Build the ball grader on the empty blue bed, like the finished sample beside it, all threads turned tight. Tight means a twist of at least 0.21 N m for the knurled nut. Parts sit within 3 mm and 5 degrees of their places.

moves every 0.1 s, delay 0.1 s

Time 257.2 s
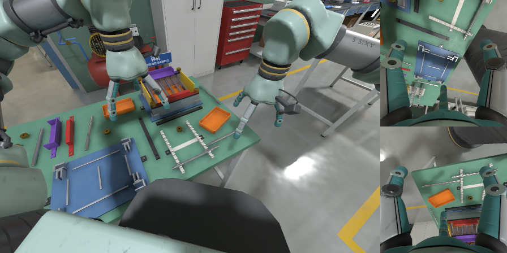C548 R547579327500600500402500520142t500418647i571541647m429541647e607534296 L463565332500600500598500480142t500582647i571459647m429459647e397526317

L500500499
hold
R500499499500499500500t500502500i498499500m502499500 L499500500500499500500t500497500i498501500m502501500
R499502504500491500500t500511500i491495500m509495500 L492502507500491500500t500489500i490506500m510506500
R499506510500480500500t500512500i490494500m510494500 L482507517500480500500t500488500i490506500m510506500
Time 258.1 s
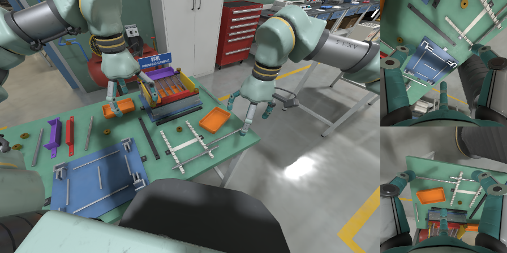C548 R546584336500600499405500469112t500435647i555532647m445532647e604534299 L449572346501600499595500532111t500565647i554468647m446468647e390532314

R497531539501432500500t500506500i490494500m510494500 L443543556501438501500t500494500i491506500m509506500
R497533538501431500500t500507500i490494500m510494500 L445546554501439501500t500493500i490506500m510506500
R498535538501431500500t500508500i490494500m510494500 L447549552501440501500t500492500i490505500m510505500
R498537538501431501500t500508500i490494500m510494500 L449552551501442501500t500492500i490505500m510505500
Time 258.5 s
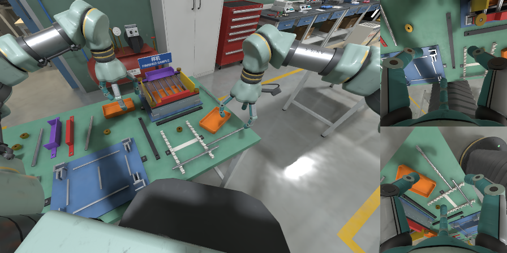C548 R544595349500600500455500411089t500443647i543525647m457525647e597536303 L431588365501600499551500586088t500557647i543475647m457475647e386542312

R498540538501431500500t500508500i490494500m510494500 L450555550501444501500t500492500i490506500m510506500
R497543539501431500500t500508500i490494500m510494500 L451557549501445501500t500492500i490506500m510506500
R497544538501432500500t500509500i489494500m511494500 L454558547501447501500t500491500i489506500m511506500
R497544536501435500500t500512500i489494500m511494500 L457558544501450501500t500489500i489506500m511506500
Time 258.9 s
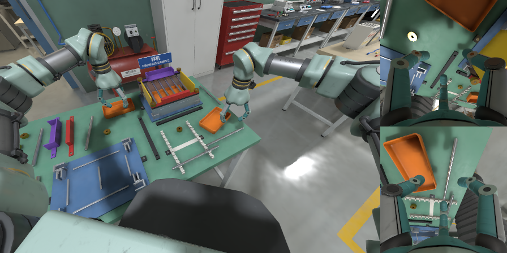C548 R543610363500600499531499405064t500453647i532518647m468518647e588542308 L414607382500600499489501599064t500547647i531482647m469482647e389552316

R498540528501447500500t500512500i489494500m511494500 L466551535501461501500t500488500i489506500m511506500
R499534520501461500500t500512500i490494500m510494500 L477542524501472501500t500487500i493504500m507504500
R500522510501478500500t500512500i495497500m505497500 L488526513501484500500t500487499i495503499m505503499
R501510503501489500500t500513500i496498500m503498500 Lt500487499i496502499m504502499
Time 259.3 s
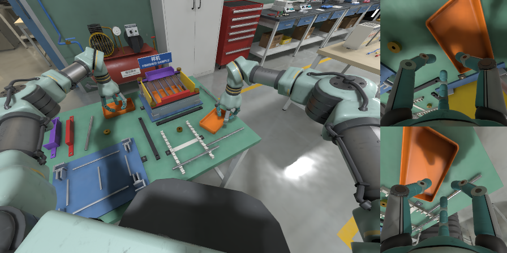C548 R543621370500600499572500431039t500466647i521512647m479512647e581548311 L405621391500600499455501589040t500533647i522487647m478487647e396559320

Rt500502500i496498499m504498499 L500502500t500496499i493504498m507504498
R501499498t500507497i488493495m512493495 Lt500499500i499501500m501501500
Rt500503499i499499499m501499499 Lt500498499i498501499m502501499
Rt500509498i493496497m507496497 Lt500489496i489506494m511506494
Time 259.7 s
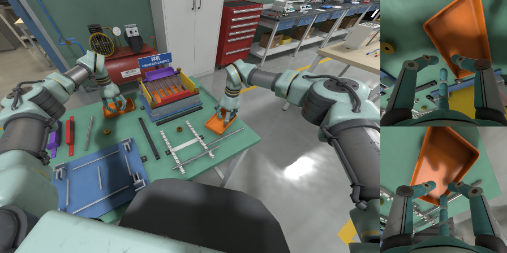C548 R543623371500600500576500435019t500477645i513507644m487507644e579550312 L404623392500600500451500587028t500526646i518490646m482490646e397561321

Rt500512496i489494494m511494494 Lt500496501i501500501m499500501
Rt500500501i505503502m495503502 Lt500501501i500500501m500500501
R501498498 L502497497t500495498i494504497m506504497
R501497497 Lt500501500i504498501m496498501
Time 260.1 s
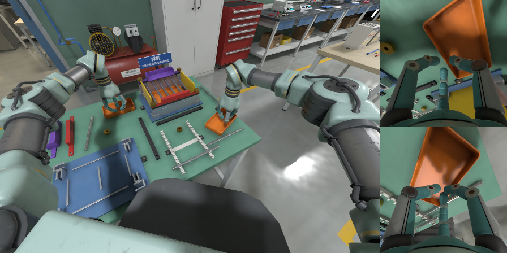C548 R543623371500600500576500435018t500481645i514508645m486508645e579550312 L404623392500600500451500587019t500520645i514492645m486492645e397561321

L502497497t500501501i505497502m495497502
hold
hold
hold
